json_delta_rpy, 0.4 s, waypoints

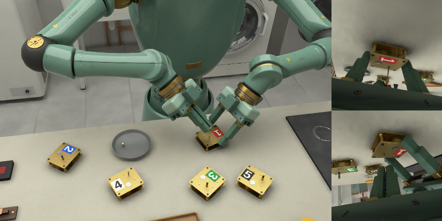R 513 -92 865, 53 54 -65, -71 71 0, 3. L 508 -58 825, 14 -62 -77, 98 22 1, 60. Camera 1077 -355 1478, -71 19 -67, 26 97 0

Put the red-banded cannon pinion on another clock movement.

{"right": {"position": {"x": -0.3, "y": -0.8, "z": -7.3}, "rotation": {"roll": 0.5, "pitch": -0.1, "yaw": 0.0}, "grip": 0.00}, "left": {"position": {"x": 0.1, "y": 0.0, "z": -0.7}, "rotation": {"roll": 0.0, "pitch": -0.2, "yaw": 0.0}, "grip": 0.50}}
